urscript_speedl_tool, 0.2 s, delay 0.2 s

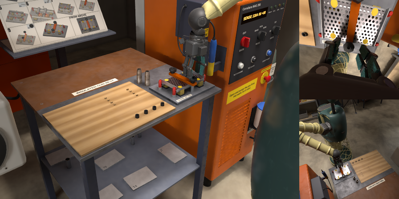R 190 537 1126, -2 100 1, 84 1 54, 56. Camera 646, 0 52 86, 100 1 0

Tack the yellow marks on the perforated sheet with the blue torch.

speedl(in_tool([0.023, 0.021, -0.053, -0.03, 0.15, 0.36]), a=5)
rq_move(127)
